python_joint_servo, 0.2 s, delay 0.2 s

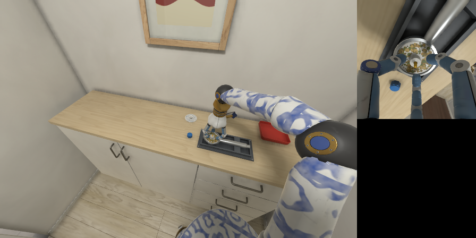R joints 4 36 52 88 -29 71 -144, 485 249 56, -1 0 -100, -96 -28 1, 41, tips 0 -29 147, 25 14 146, -25 15 147. Torso joints 467. Base. Camera 12 192 596, 63 35 -69, 49 -87 0
arm.servo_j([0.077, 0.629, 0.900, 1.533, -0.505, 1.234, -2.520])
arm.gripper.move(0.041)
arm.move_thumb(0.000, -0.029, 0.147)
arm.move_index(0.025, 0.014, 0.146)
arm.move_middle(-0.025, 0.015, 0.147)
torso.move(0.467)
base.move(0.000, 0.000, 0.000)

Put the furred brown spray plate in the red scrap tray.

arm.servo_j([0.072, 0.642, 0.889, 1.551, -0.518, 1.205, -2.510])
arm.move_index(0.024, 0.014, 0.146)
arm.move_middle(-0.024, 0.015, 0.147)
